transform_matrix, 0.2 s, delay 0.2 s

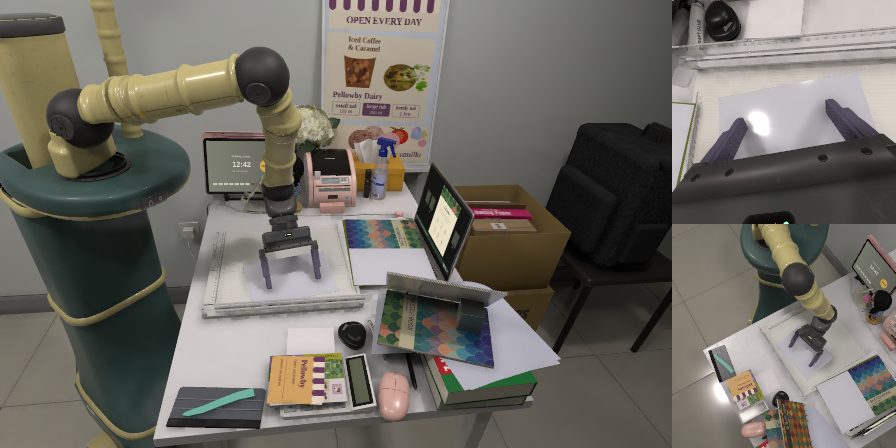R 427 217 26, 51 -33 -79, -54 -84 0, 110. Camera 933 -326 670, -49 68 -55, 79 61 5
matrix: 0.670 -0.536 0.513 0.427 -0.426 -0.844 -0.326 0.217 0.608 0.000 -0.794 0.026; gripper: 0.110

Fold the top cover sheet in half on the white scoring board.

matrix: 0.597 -0.665 0.449 0.439 -0.531 -0.747 -0.401 0.199 0.602 0.001 -0.798 0.022
